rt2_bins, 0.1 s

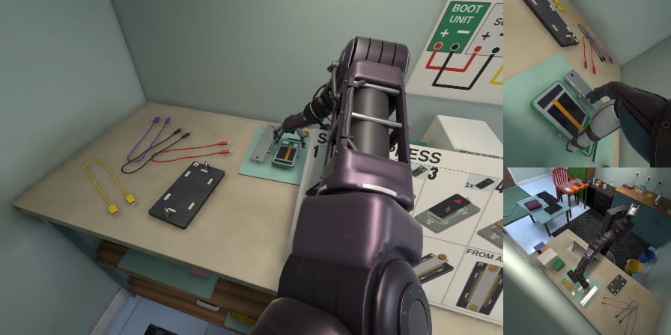R 355 -612 906, 4 -8 -100, 94 34 1, 77, tips 12 -5 105, 20 85 106, 5 84 106, -8 34 55, -18 33 50. Base. Head -53 44. Camera 100 -67 1364, 43 -57 -70, -80 -60 0

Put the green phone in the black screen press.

0 129 129 126 128 128 126 5 128 128 128 128 128 128 128 128 128 128 128 128 128 128 128 128 128 128 128 128
